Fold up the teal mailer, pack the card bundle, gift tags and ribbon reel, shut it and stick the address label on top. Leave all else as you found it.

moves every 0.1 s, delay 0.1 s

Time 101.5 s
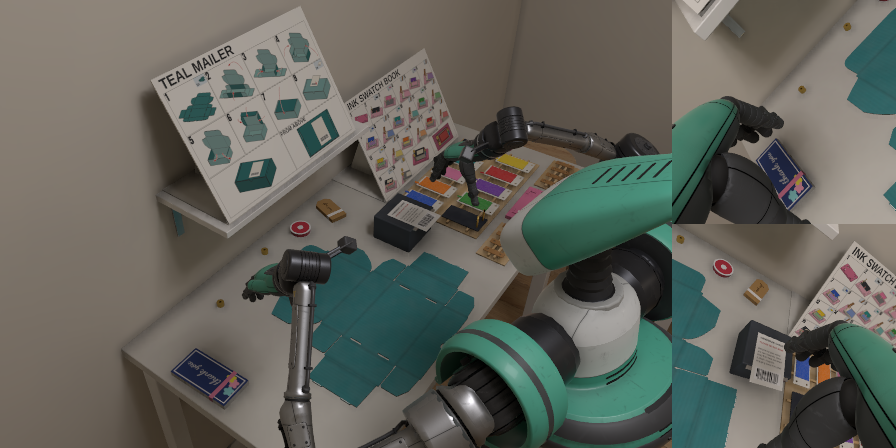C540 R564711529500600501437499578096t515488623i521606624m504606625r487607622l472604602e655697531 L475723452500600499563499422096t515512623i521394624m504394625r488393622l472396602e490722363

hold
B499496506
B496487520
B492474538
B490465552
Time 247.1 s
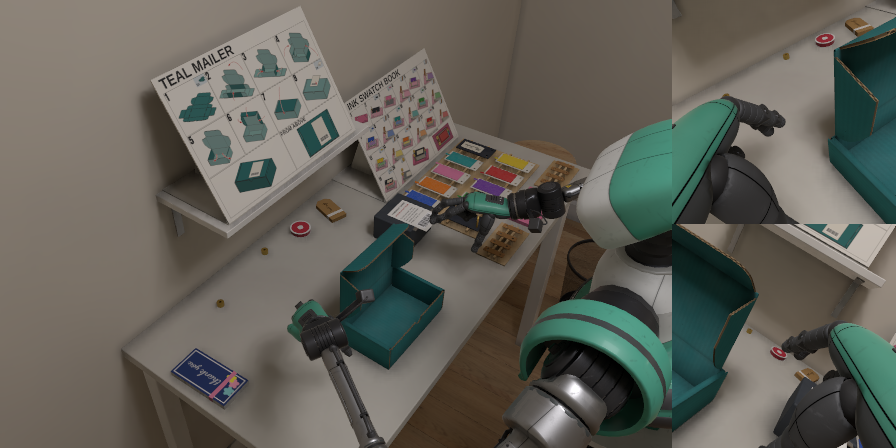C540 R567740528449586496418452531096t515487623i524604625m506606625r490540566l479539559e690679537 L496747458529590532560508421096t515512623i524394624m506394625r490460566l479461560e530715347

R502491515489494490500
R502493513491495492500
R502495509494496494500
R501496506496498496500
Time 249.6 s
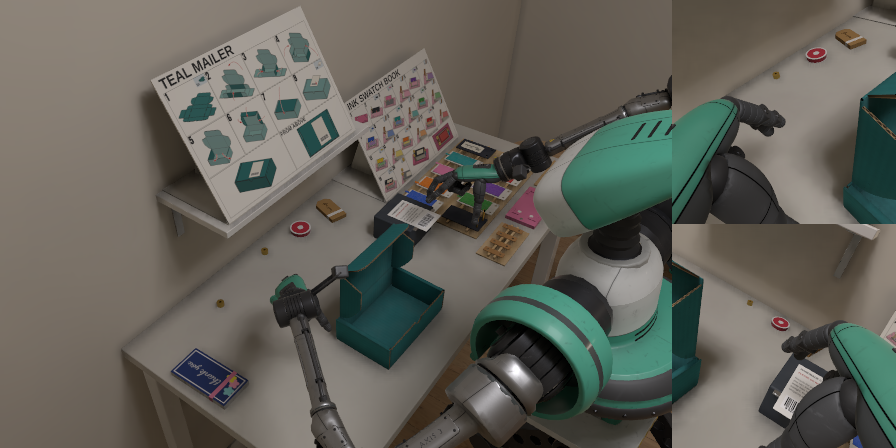C540 R566737545461590482414471541096t515487623i524604625m506606625r490540566l479539559e677657531 L484747480533590528549509413096t515512623i524394624m506394625r490460566l479461560e501714367

B523511471
B514507482
L502498498
hold
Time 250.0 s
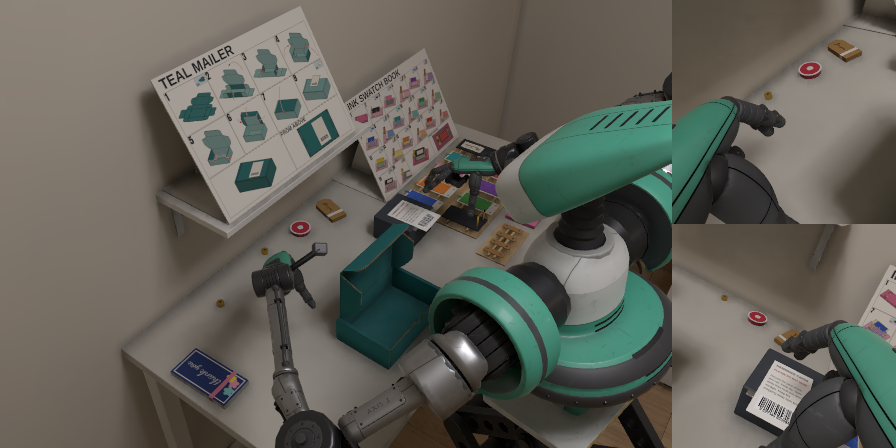C540 R566737552460590485417472548096t515487623i524604625m506606625r490540566l479539559e676657530 L480747493535590525543508410096t515512623i524394624m506394625r490460566l479461560e490714376

hold
hold
hold
hold
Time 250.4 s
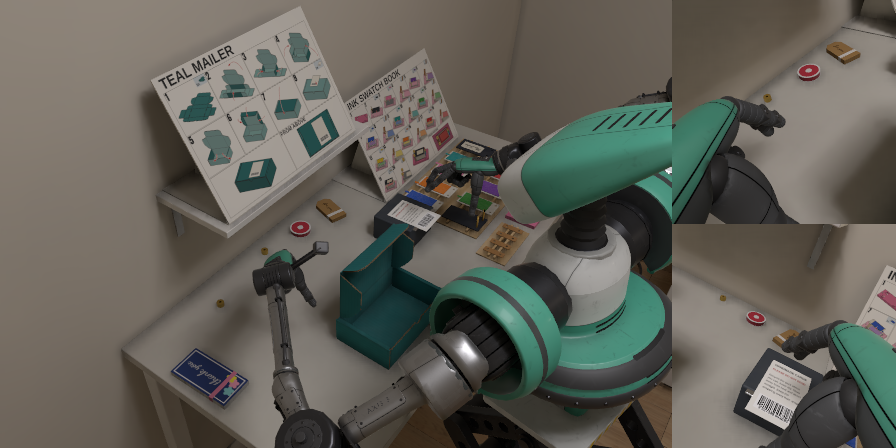C540 R567737551460590485417471548096t515487623i524604625m506606625r490540566l479539559e676657530 L480747492535590525543509410096t515512623i524394624m506394625r490460566l479461560e491714376

L489502492500507503500
L479504483499513506500
L473506479499516508500
L473507479499517508500
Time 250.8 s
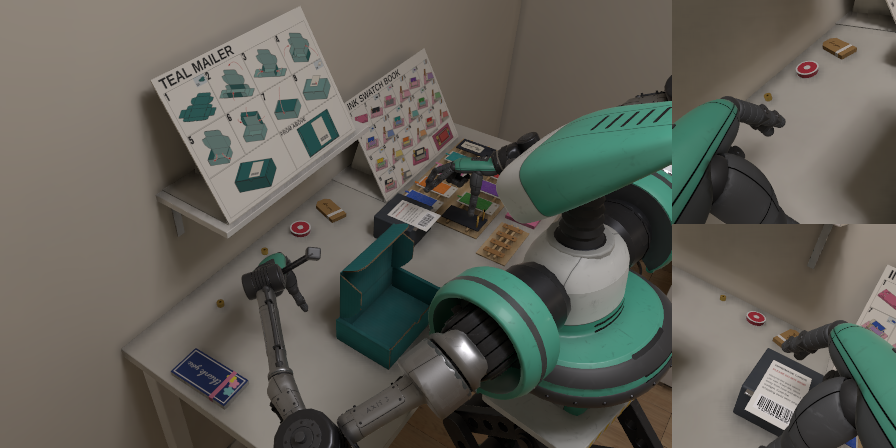C540 R567737551460590485417471548096t515487623i524604625m506606625r490540566l479539559e676657530 L473748487532593520528511405096t515512623i524394624m506394625r490460566l479461560e490713375

L473507480499517507500
L474507480499517507500
L474507479499517508500
L474507479499517508500
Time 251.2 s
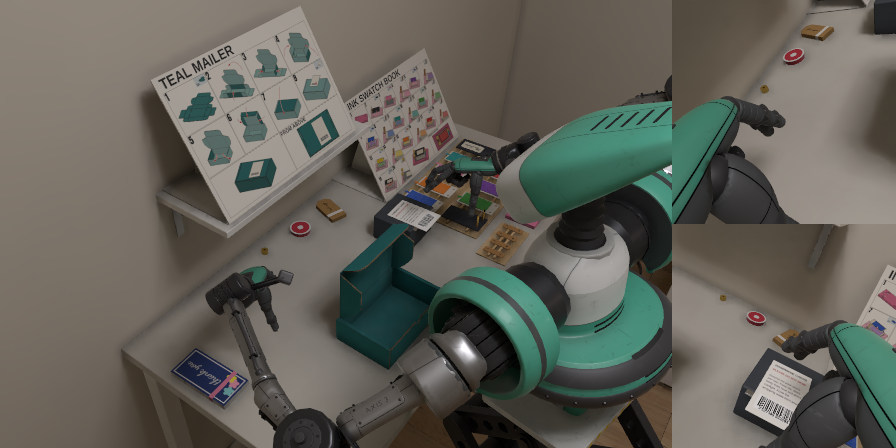C540 R566737551460590485417471548096t515487623i524604625m506606625r490540566l479539559e676657530 L463751479527596513506511401096t515512623i524394624m506394625r490460566l479461560e490714377

L474507479499517508500
L474507480499516508500
L474507480498516508500
L474507480498517508500
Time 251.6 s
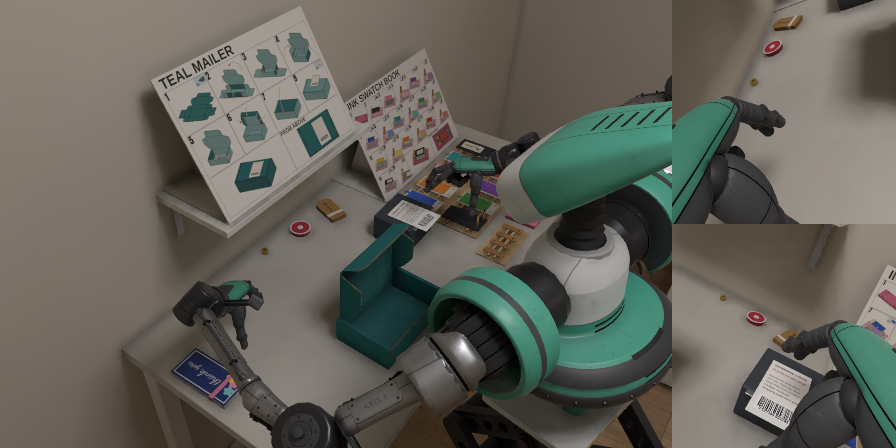C540 R566737551460590485417471548096t515487623i524604625m506606625r490540566l479539559e676657530 L451754470518598507481510402096t515512623i524394624m506394625r490460566l479461560e489715382

L474507479499517508500
L475507479499517508500
L475507479498516508500
L476509480498516508500
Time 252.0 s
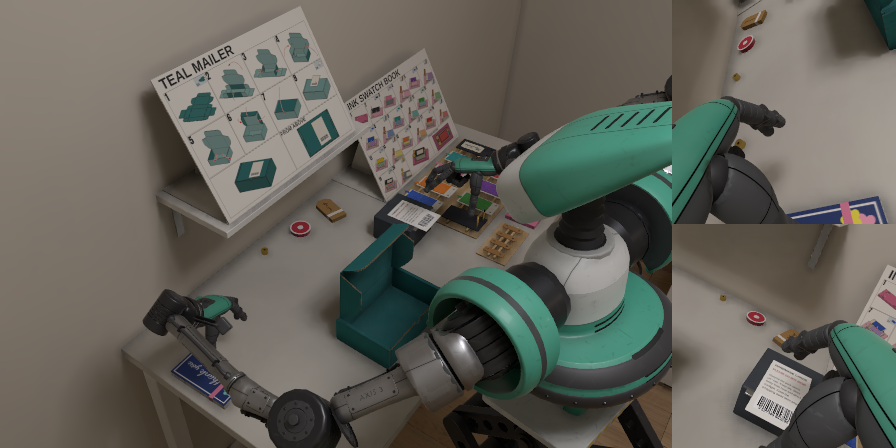C540 R566737551460590485417471548096t515487623i524604625m506606625r490540566l479539559e676657530 L440757462508600502457505410096t515512623i524394624m506394625r490460566l479461560e486714389

L480517484499513506500
L486524489499509504500
L493519494
hold
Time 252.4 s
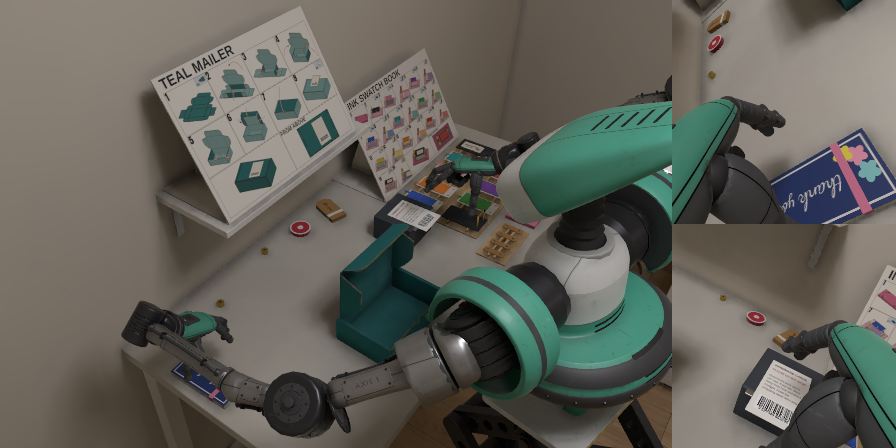C540 R566737551460590485417471548096t515487623i524604625m506606625r490540566l479539559e676657530 L432765455501600500443501418096t515512623i524394624m506394625r490460566l479461560e485714396

L500500500500500501500
hold
hold
hold
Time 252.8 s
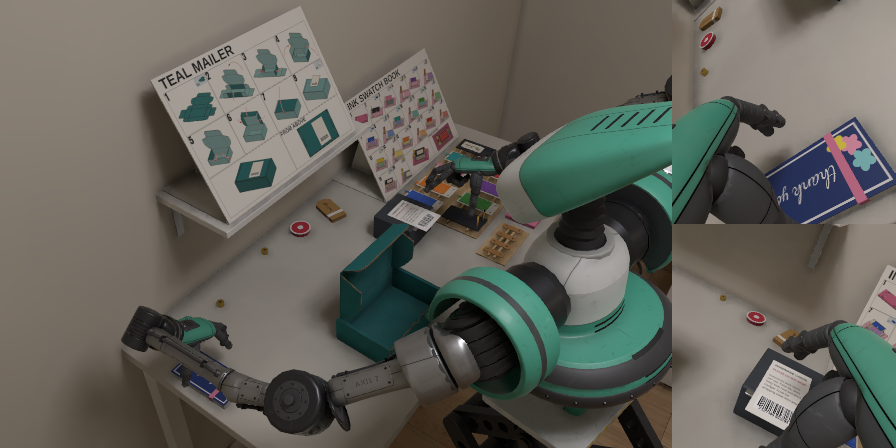C540 R566737551460590485417471548096t515487623i524604625m506606625r490540566l479539559e676657530 L432766455500600500443500418096t515512623i524394624m506394625r490460566l479461560e485714395

hold
hold
L500499500
L500499501
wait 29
L500511500t500495502i500505501m500503500
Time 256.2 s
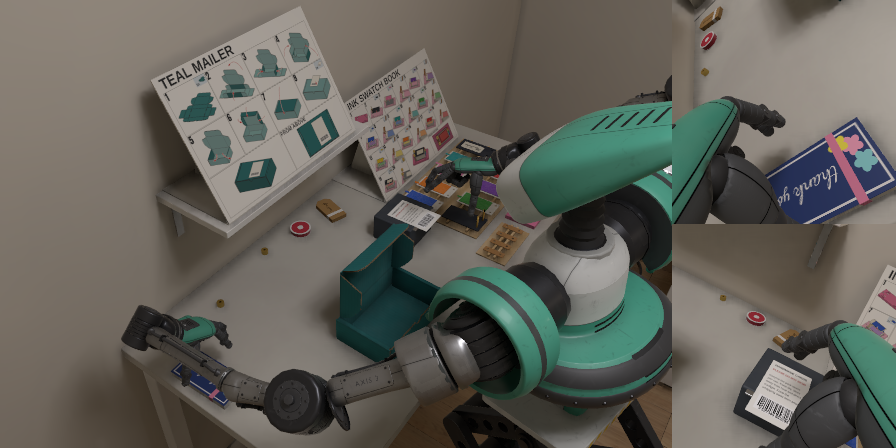C540 R566737551460590485417471548096t515487623i524604625m506606625r490540566l479539559e676657530 L432765456500600500443500418096t515512623i524394624m506394625r490460566l479461560e485714396

L500522500500501501500m500505500
L500526500
L500522500t500494501i500502500m500500501
L500516500t500491501i500503501m500501500r500500498l500500498
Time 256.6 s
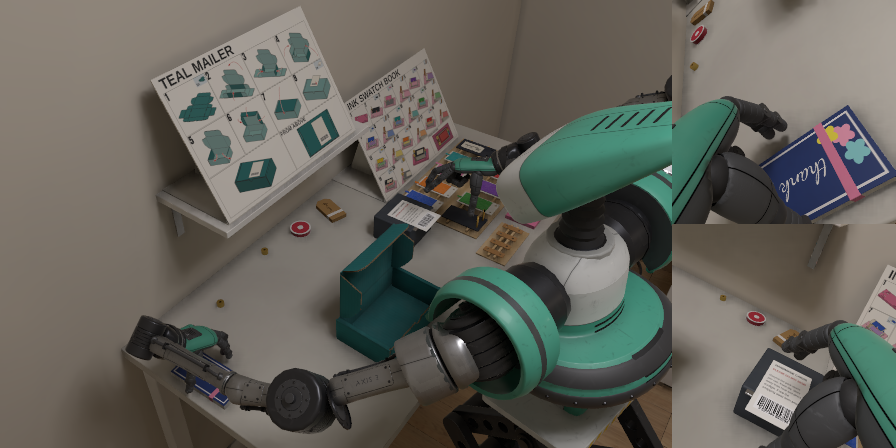C540 R566737551460590485417471548096t515487623i524604625m506606625r490540566l479539559e676657530 L432775456500600500442500419092t515507625i523400625m506398626r490460566l479461560e486717398

L501510500t500499500i500501500r500501500l500499500
L500504500t500503499i500499500r500500501l500500501
L500502499500500500500m500502500r500500501l500500501
hold
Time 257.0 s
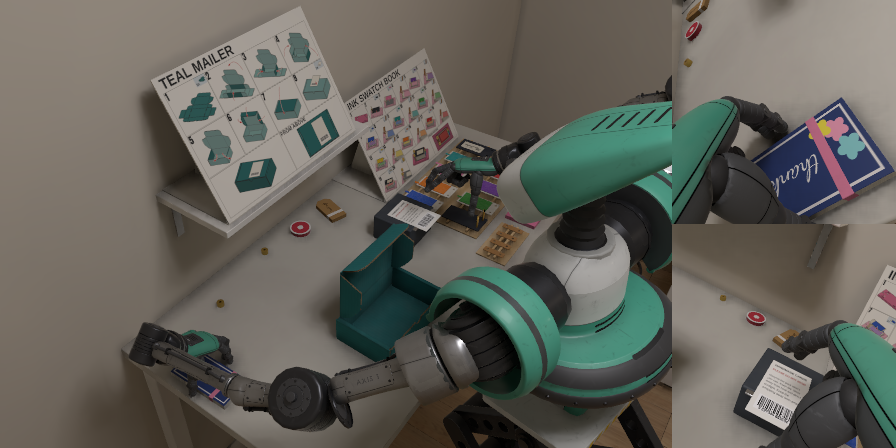C540 R567737551460590485417471548096t515487623i524604625m506606625r490540566l479539559e676657530 L432777456500600501442500419091t515505624i523400625m506398625r490460566l479461560e486718399

Lm500502500
Lt500497500i500503500m500504500
L500500499t500494500i500505500m500506500
L500498499
Lt500495500i500504500m500506501
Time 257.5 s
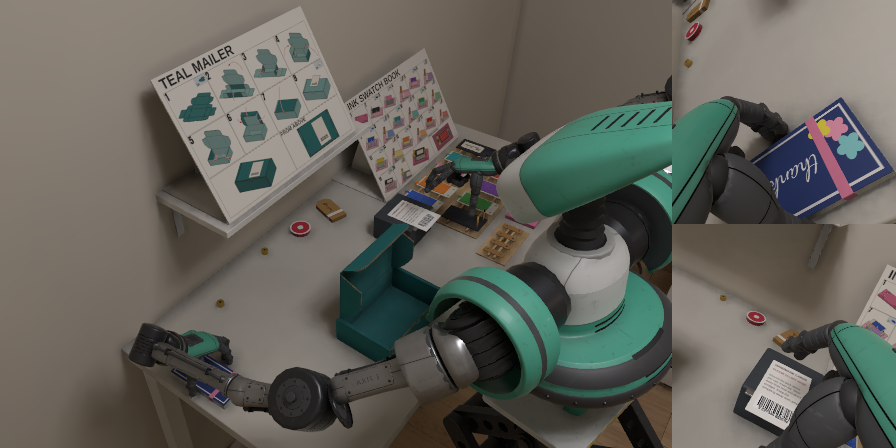C540 R567737551460590485417471548096t515487623i524604625m506606625r490540566l479539559e676657530 L432777456500600500442500419082t515501624i523404625m506403625r490460566l479461560e486718399

Lt500494500i500505500m500506501
Lt500494500m500506500
Lt500494500i500505500m500505500
Lt500499500i501500500m500505500
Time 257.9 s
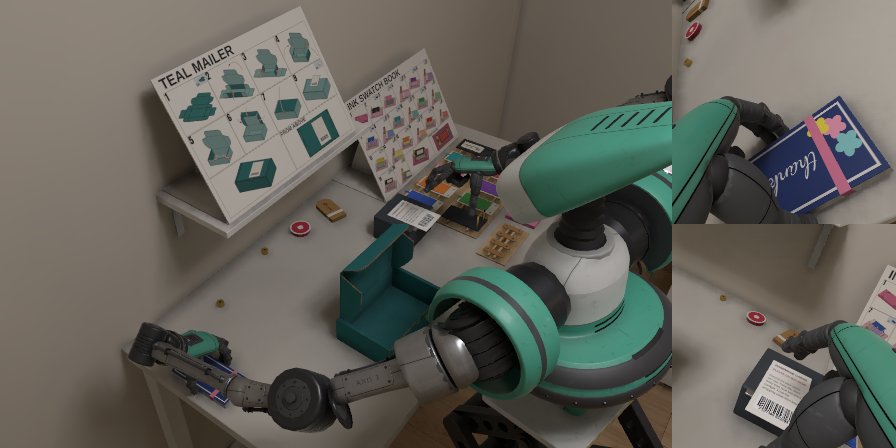C540 R566737551460590485417471548096t515487623i524604625m506606625r490540566l479539559e676657530 L432777456500600500442500419073t516497624i524408625m506409625r490460566l479461560e486718399

Lt500489500i500505500r500500499l500500499
Lt500477499i499510500m500509499r500500497l501500497
Lt501467497i499515500m500513498
Lt502469497m500514498r500500497
Lt502468496i499516500m500516498r500500497l501500498
Lt502469496l501500498
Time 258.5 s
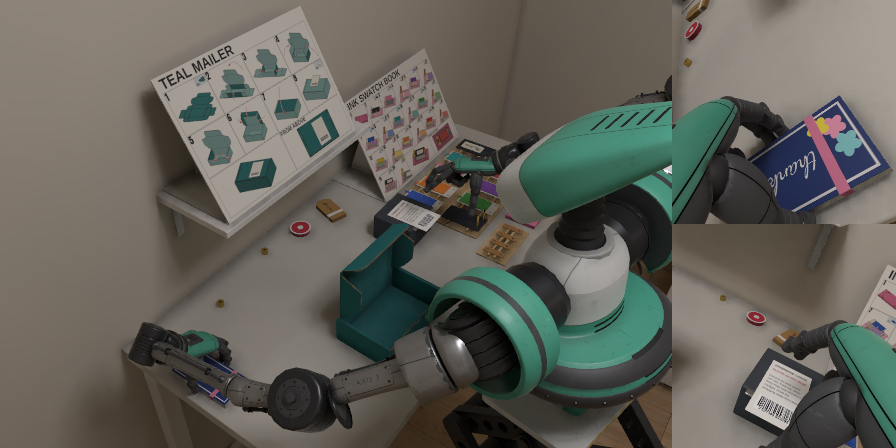C540 R566737551460590485417471548096t515487623i524604625m506606625r490540566l479539559e676657530 L432777456500600500442500419070t515494624i524409625m506409625r490460562l479461556e486717399

L500498500r500500497l500500498
L500491500r500500497l500500498
L500483500
L500479500r500499497l500499498
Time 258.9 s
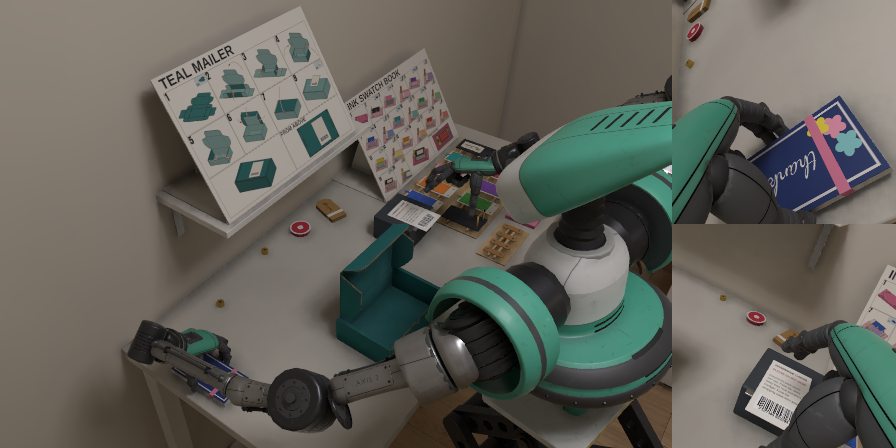C540 R566737551460590485417471548096t515487623i524604625m506606625r490540566l479539559e676657530 L432773456499600500442500419070t515494625i524409625m506409625r490460559l479461554e486717397

L501479500
L500486500
Lr499499499l500499499
hold
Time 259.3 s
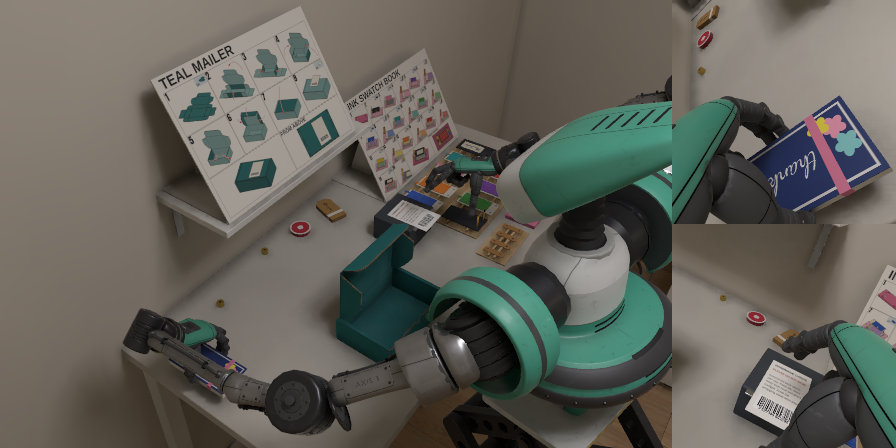C540 R567737551460590485417471548096t515487623i524604625m506606625r490540566l479539559e676657530 L432768456499600500442500419070t515494625i524409625m506409625r490459557l479460552e486715396

hold
L516492510500493500500t503469496r500499499l500499499e503500478
L532484519500487500500
L542480523500484500500
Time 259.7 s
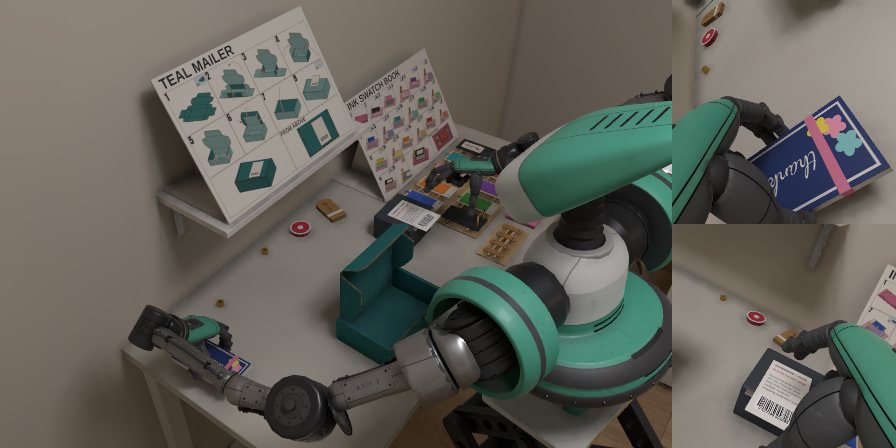C540 R566737551460590485417471548096t515487623i524604625m506606625r490540566l479539559e676657530 L440764461499600499452499412070t516494625i524409625m506409625r490458556l478458551e487715388

L542480525501483499500
L542480526501483499500
L541481526501483499500
L540480525501483499500
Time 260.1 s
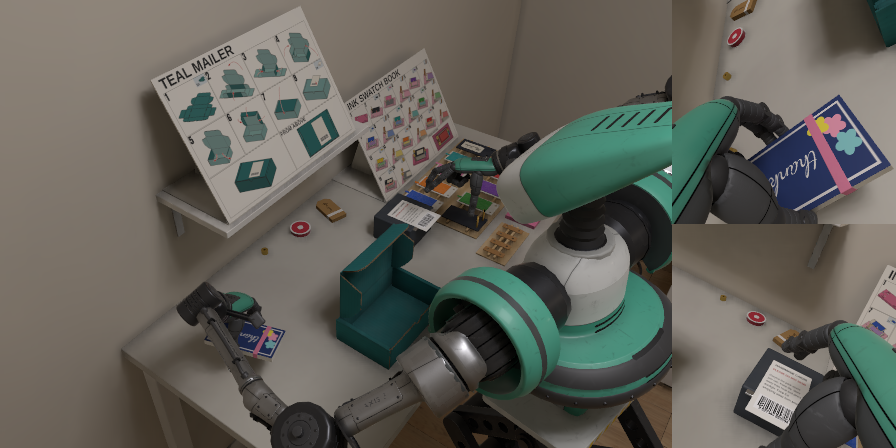C540 R566737551460590485417471548096t515487623i524604625m506606625r490540566l479539559e676657530 L455757470500600499472499404070t516494625i524409625m506409625r490458556l478458551e489713377

L538481523501485499500
L525488514501490500500
L510495506
hold
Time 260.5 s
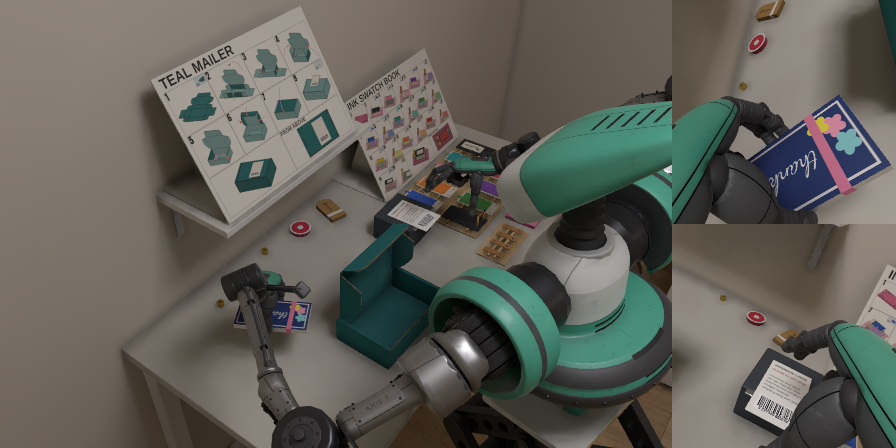C540 R567737551460590485417471548096t515487623i524604625m506606625r490540566l479539559e676657530 L466752476500600500486500401070t516494625i524409625m506409625r490458556l478458551e490711375

Lt500469496i499517500r500499500
hold
hold
B500498502
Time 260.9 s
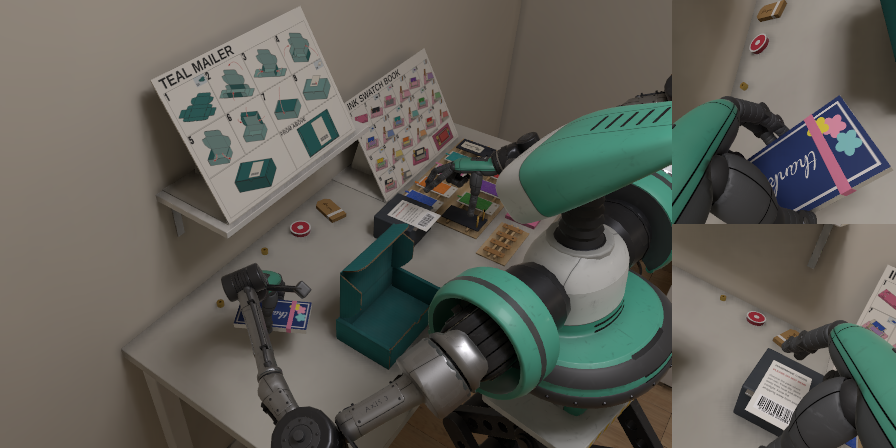C540 R566737551460590485417471548096t515487623i524604625m506606625r490540566l479539559e676657530 L466752476500600500486500401070t515494625i524409625m506409625r490457556l478458551e490711375

B499493510
B497485521
B496477533
B495469543
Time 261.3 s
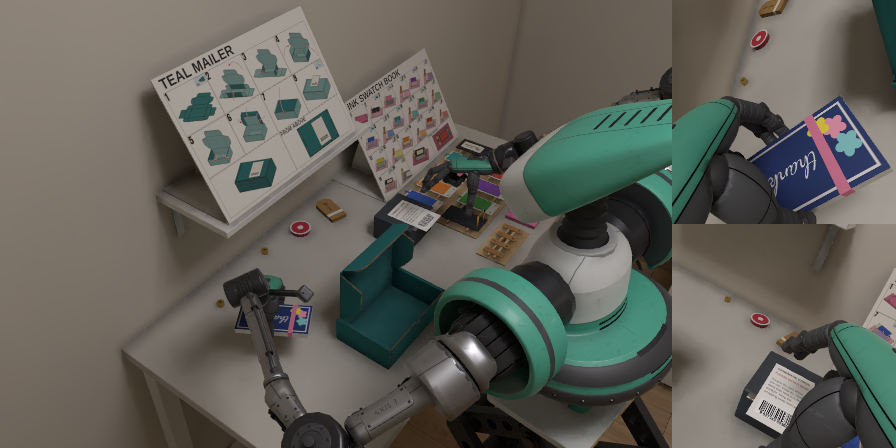C540 R564737552461591483414471543096t515487623i524604625m506606625r490540566l479539559e675657537 L468753471500600501492501400070t515494625i524409625m506409625r490457556l478458551e498711372

B495462553
B494456561
B494451569
B494447575
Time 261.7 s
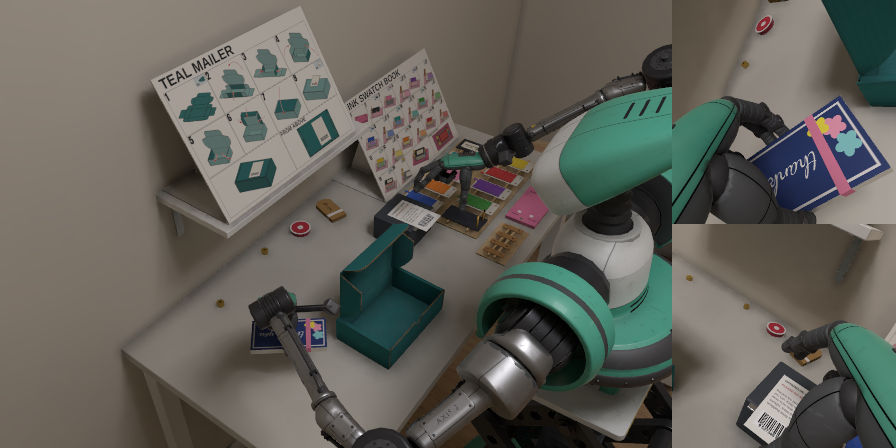C540 R559737554465590476408471528096t515487623i524604625m506606625r490540566l479539559e671657558 L478752458500600501509501400070t515494625i524409625m506409625r490457556l478458551e524711365

B494444579
Lt503469496 B494442580
B493442580
B494444579
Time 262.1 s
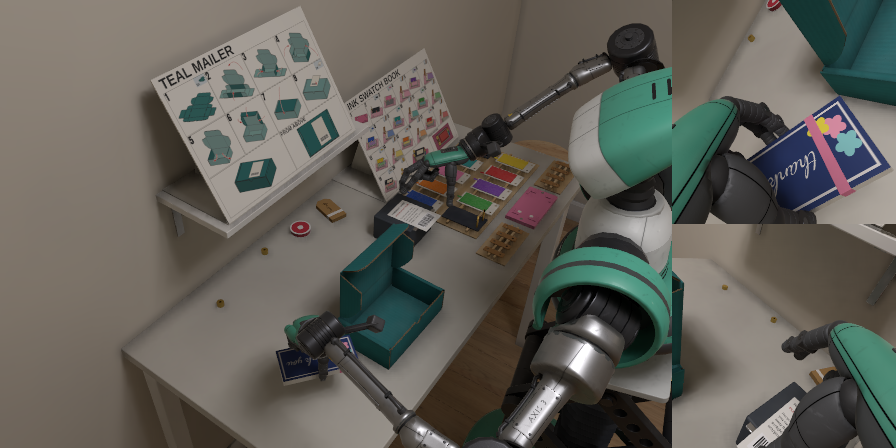C540 R550737556472590468404471503096t515487623i524604625m506606625r490540566l479539559e659657585 L497752442500600500534500406070t516494625i524409625m506409625r490457556l478458551e560711363

B494446576
B494449571
B494454565
B495460557
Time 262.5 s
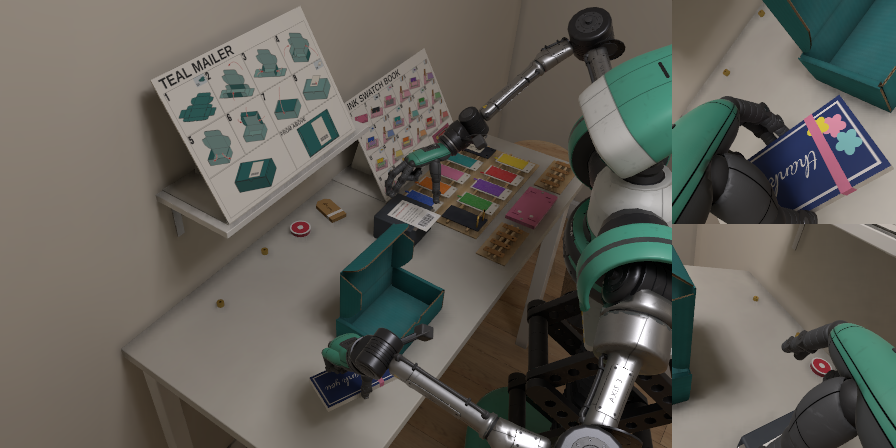C540 R544737555478590463405471486096t515487623i524604625m506606625r490540566l479539559e643657606 L511752434499600500550500414070t516494625i524409625m506409625r490457556l478458551e592711369

B495466548
B496474537
B497482526
B498490514
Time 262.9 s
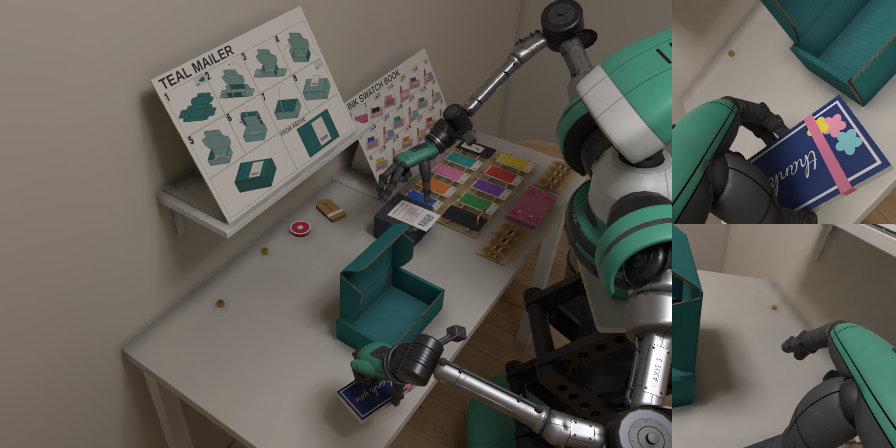C540 R540737554482590461407471475096t515487623i524604625m506606625r490540566l479539559e633657615 L521752430499600500560500420070t516494625i524409625m506409625r490457556l478458551e609711374

hold
hold
hold
Lt501469496
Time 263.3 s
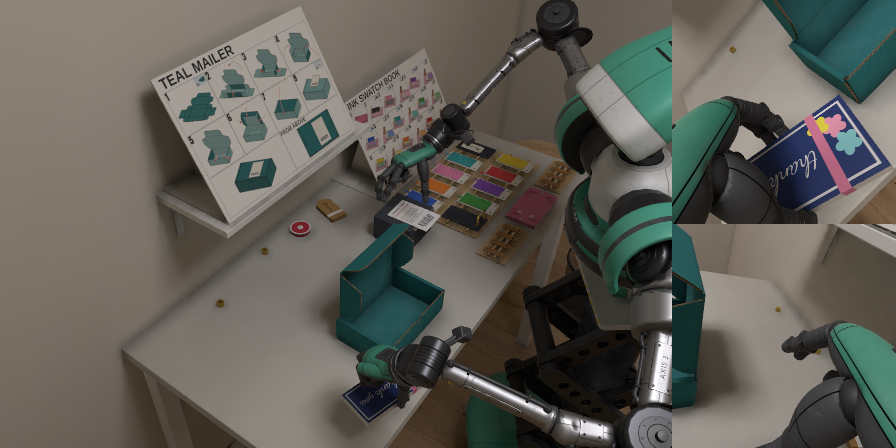C540 R539737554483590461408471474096t515487623i524604625m506606625r490540566l479539559e632657616 L522752429500600500561501420070t516494625i524409625m506409625r490457556l478458551e611711375

hold
hold
hold
hold
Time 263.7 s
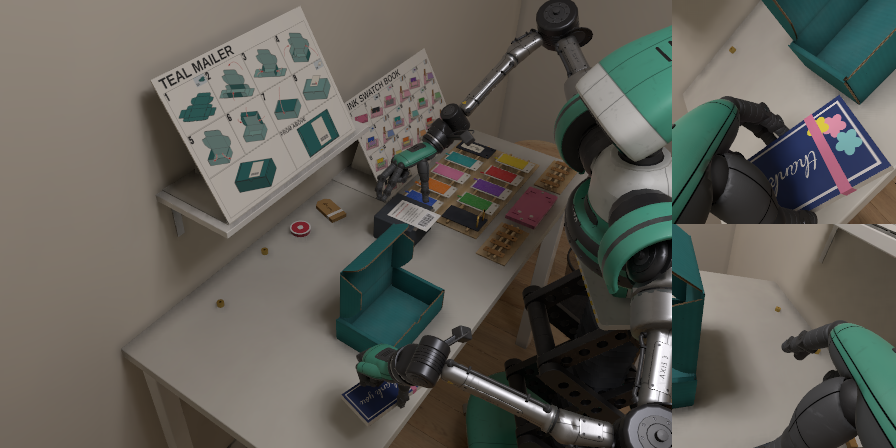C540 R539737554483590461408471475096t515487623i524604625m506606625r490540566l479539559e632657616 L522752430500600500560500420070t516494625i524409625m506409625r490457556l478458551e611711375

L505501519500497500500
L510502539500493500500
L512502550500492500500
L512501550500492500500
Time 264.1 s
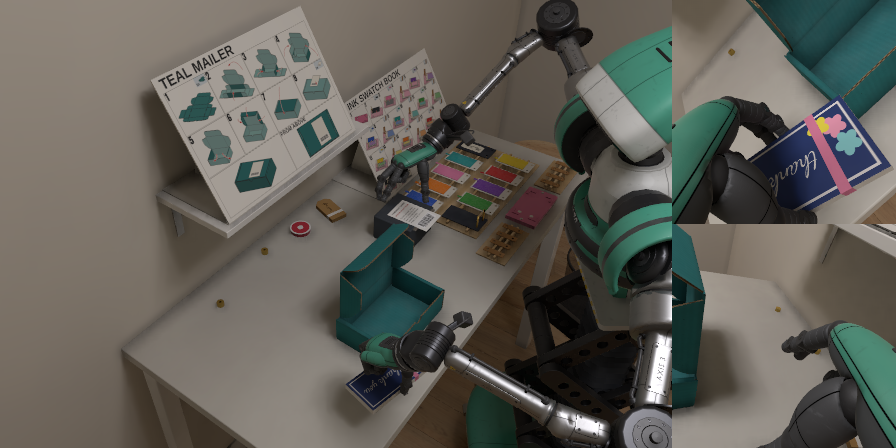C540 R539737554483590461408471475096t515487623i524604625m506606625r490540566l479539559e632657616 L525753442500600500566500425070t516494625i524409625m506409625r490457556l478458551e609714377

L512502549500492500500
L512503548500492500500
L512502548500492500500
L512502549501492500500
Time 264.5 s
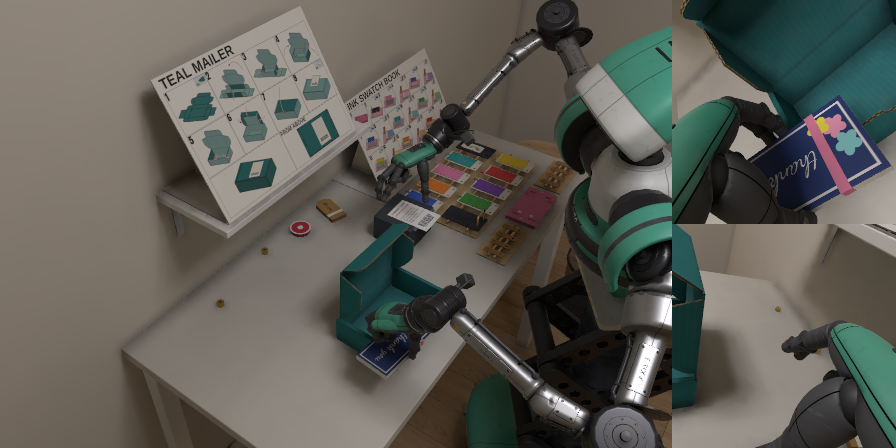C540 R539737554483590461408471475096t515487623i524604625m506606625r490540566l479539559e632657616 L530754462500600500575500433070t516494625i524409625m506409625r490457556l478458551e603722384

L510503549501494500500
L507505548500497500500
L501507547
L497511543
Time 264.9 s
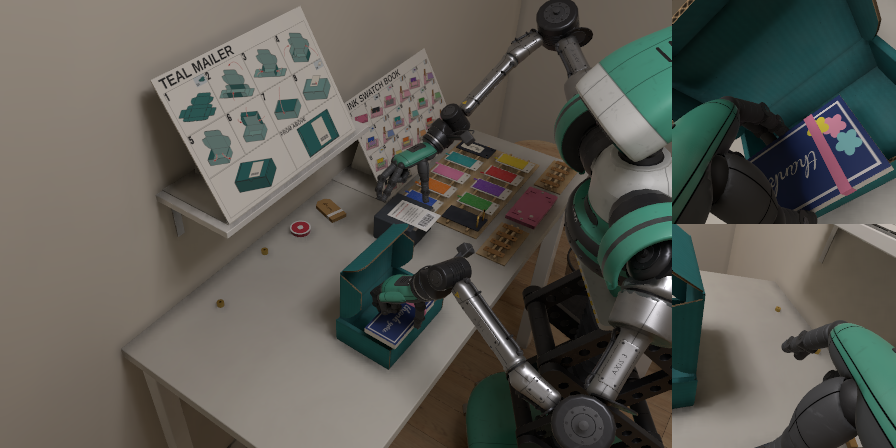C540 R539737554483590461408471475096t515487623i524604625m506606625r490540566l479539559e632657616 L533757485500600500578500438070t516494625i524409625m506409625r490457556l478458551e594731397

L495521532
L496530520
L499531508
L500526502
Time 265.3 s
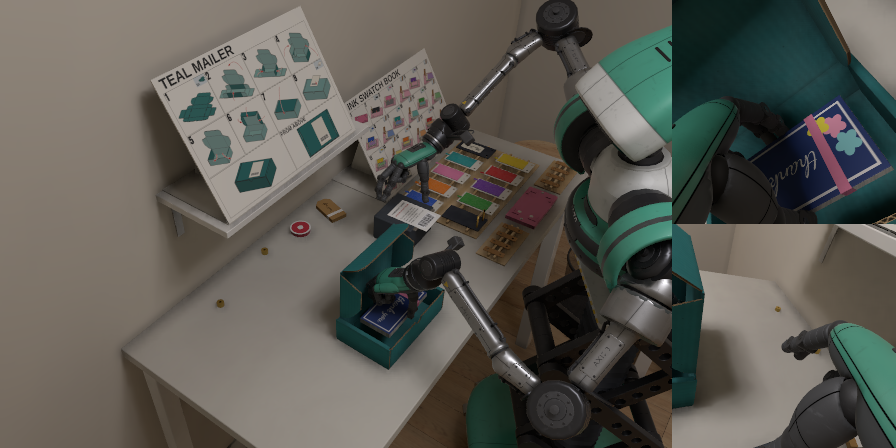C540 R539737554483590461408471475096t515487623i524604625m506606625r490540566l479539559e632657616 L531767492500600500578500438070t516494625i524409625m506409625r490457556l478458551e593736405

L500521499
L500518499
L501513500
L500508500
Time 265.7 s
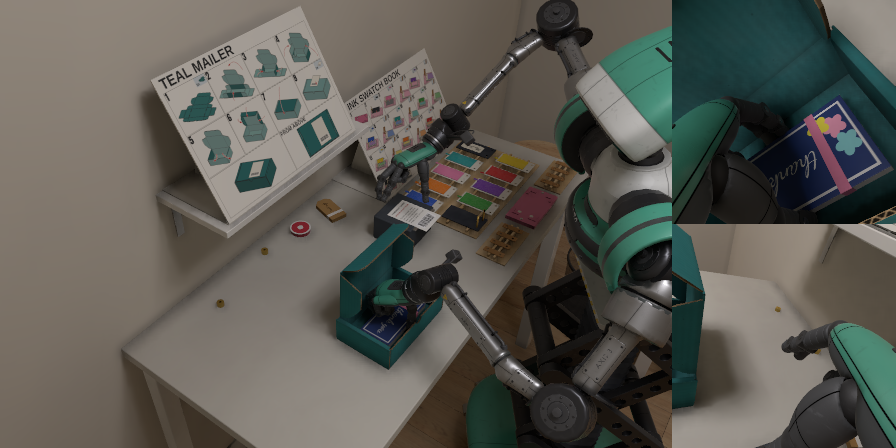C540 R539737554483590461408471475096t515487623i524604625m506606625r490540566l479539559e632657616 L531775492500600500578500438070t516494625i524409625m506409625r490457556l478458551e595738405

Lt500469496
L500501499
hold
hold
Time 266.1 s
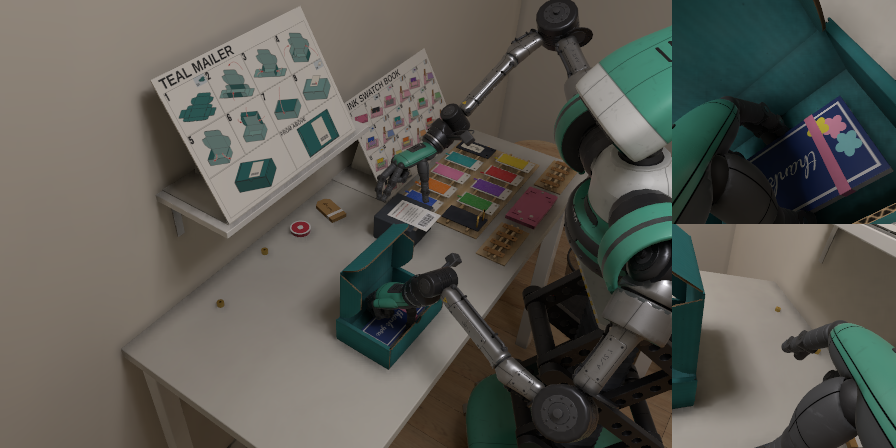C540 R539737554483590461408471475096t515487623i524604625m506606625r490540566l479539559e632657616 L531776492500600500578500438070t515494625i524409625m506409625r490457556l478458551e595738405

R487506511504499499500t500508502i500497501m500497500 Lt501477498i499512500m500512499
R473513523507498497500t500510502i500491501m500492500 Lt500492500i500504500m500504500
R465516528509497496500t500509501i500490500m500488500 Lt500501500i500499500m500499500
R465515528509497497500t500505500i500497499m500495500 L499497501t500501500
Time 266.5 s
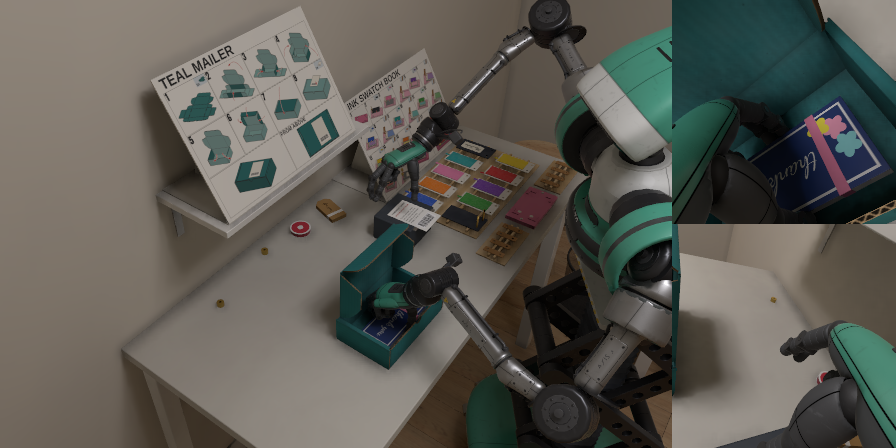C540 R531741562487594468407477470086t515496625i524596626m506599625r490540566l479539559e622654612 L531776492500600500578500438072t515496624i524409625m507409625r490457556l478458551e595738405

R466515527509497498500t500503500i500499499m500495500 L499479502t500501500i500498500m500498500
R467515528509498498500t500507501i500498501m500497500r500500499 L498458502t500501500i500498500m500498500
R467515528509498497500t500501500i500498500m500498500r500501500 L499450497t500506500i500494500m500494500r500501501l500501501
R467515528509498497500 L503456490i500496500m500496500r500501504l500500503
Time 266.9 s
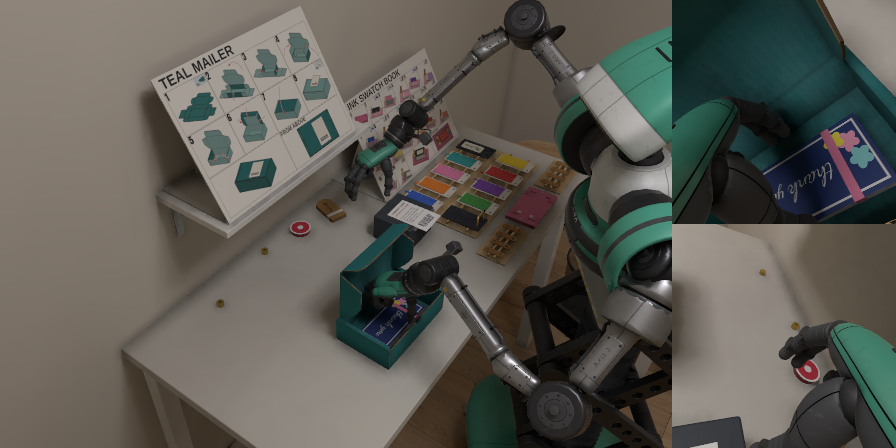C540 R517748574493598480408485464077t515502625i524594626m506594625r490540566l479539559e607653604 L531762492499600500578501438078t515499624i524406625m507406625r490458556l478458551e592735406

R467516527510497497500 L506469474501501500500i500498500m500498500l500501504e503484477
R466516527510497498500e470519485 L507480460502502501500r500501507l501503504
R467516526509498498500e475527491 L505490450504505502500l501502505
R469517526509498498500e476531491 L501496447507508503500r500501505l500500503
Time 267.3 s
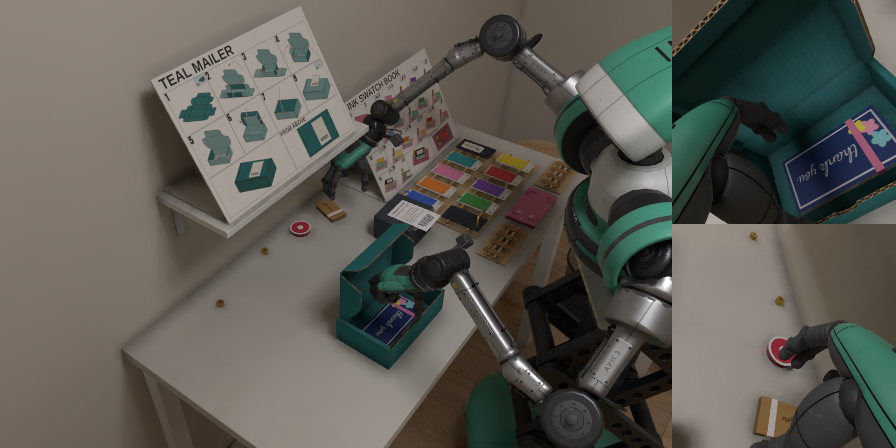C540 R503755585498600492409495458080t515499624i524594625m506594625r490541566l479539559e593661597 L533752478498600503576504435085t515503624i524403625m507403625r490459563l478461556e597728392

R476524522507499498500e479532491 L494499447509509502500r500500502l500500503
R484528515505499499500 L487500448510509500500r500500502
R492520509 L478501450511509497500r500500501
L472502453512509496500
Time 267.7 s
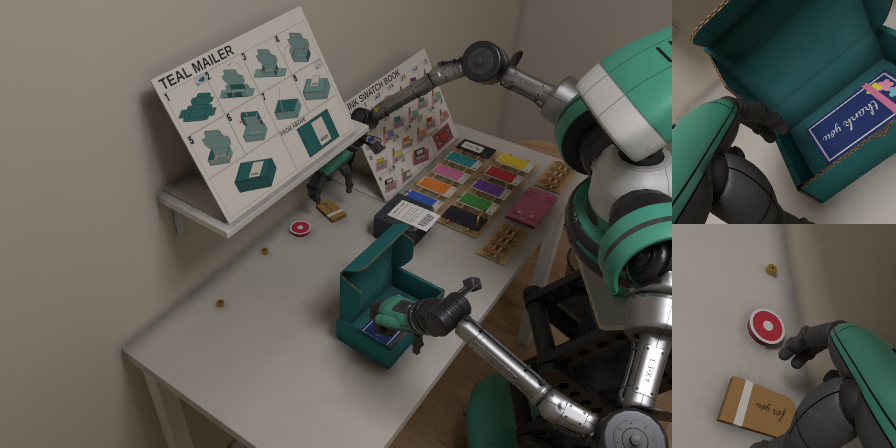C540 R496765592501600500410501456080t515499624i524594625m506595625r490541566l479539559e586673594 L528753457499598517567514427084t515503624i524403625m507403625r490459566l478461559e609718379

L468500456513508498500
L467499458512508500500
R500500500 L466498459511508500500
R500500500 L466497460509508499500
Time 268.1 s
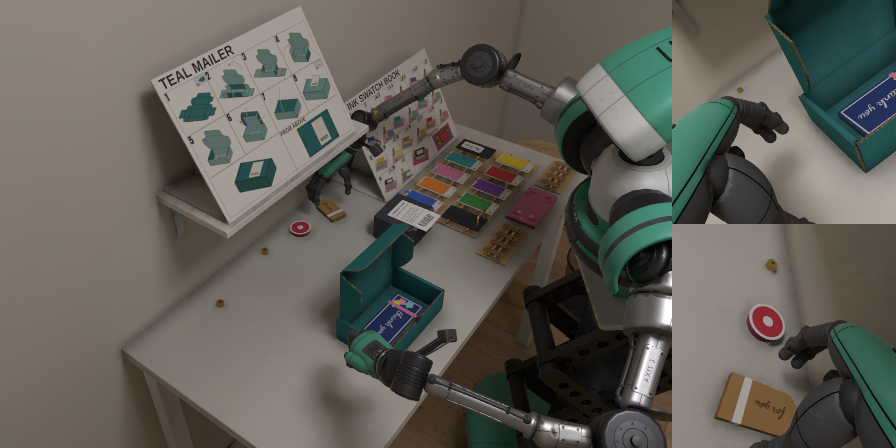C540 R495765592500600500410500456080t515499624i524594625m506595625r490541566l479539559e586673594 L514752440504594534558526423084t515503624i524403625m507403625r490460566l478461559e604722383

L468496462507508497500
L471495465504509495500
L480495475502508496500
L491496488
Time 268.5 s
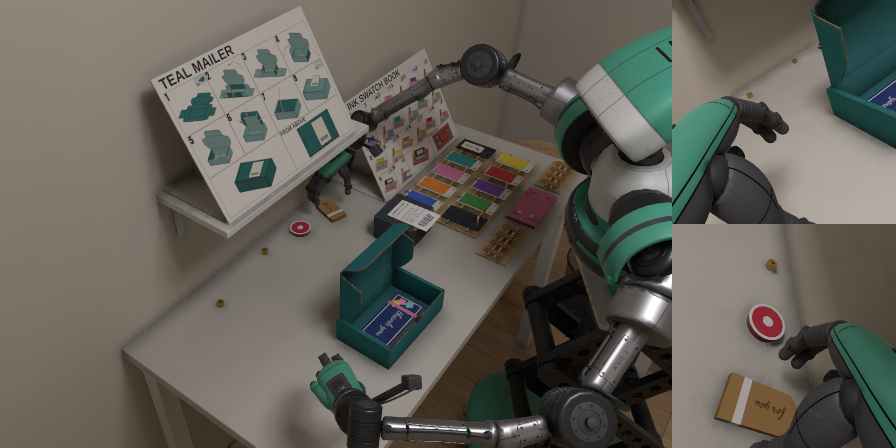C540 R495765592500600500410500457080t515499624i524594625m506595625r490541566l479539559e586673594 L502750426513590541550530419084t515503624i524403625m507403625r490460566l478461559e588718393

L499499497499501499500
hold
hold
hold
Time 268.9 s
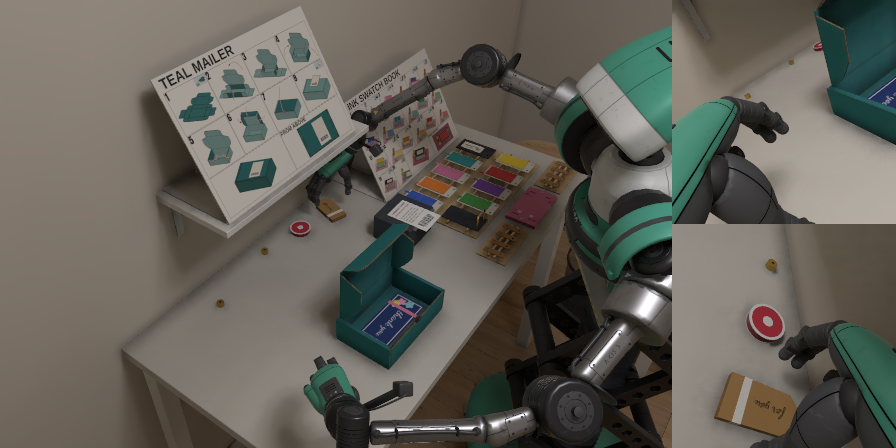C540 R496765592500600500410500457080t515499624i524594625m506595625r490541566l479539559e586673594 L502749425514590541550529418084t515503624i524403625m507403625r490460566l478461559e586717394

hold
L500501499
R500499501
hold
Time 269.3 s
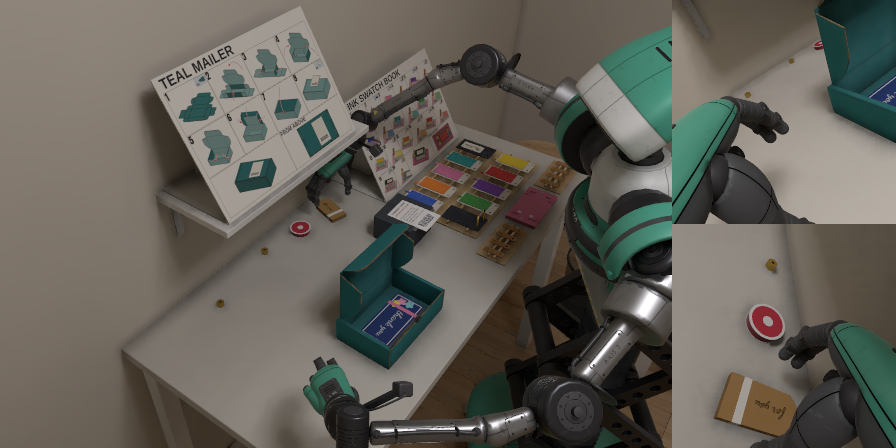C540 R495765593500600500410500457080t515499624i524594625m506595625r490541566l479539559e586673594 L502750425514590541550529418084t515503624i524403625m507403625r490460566l478461559e586717394

hold
hold
R513486491
R527473481e523461511
R536467476500500501500r500499500e531455513
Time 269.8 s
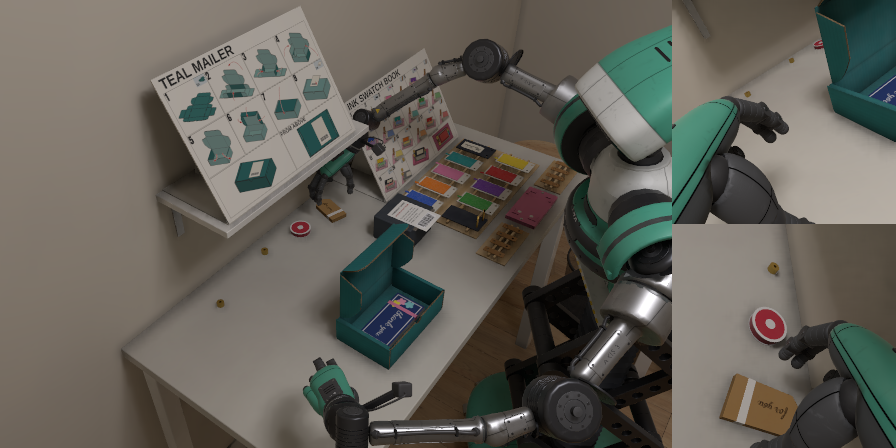C540 R500759589500600500410500457080t515499624i524594625m506595625r490541566l479539559e590665596 L502750425514590541550529418084t515503624i524403625m507403625r490460566l478461559e586718394

R541472477499500502500
R543477479498500504500
R547484480497500506500
R548486480496500506500
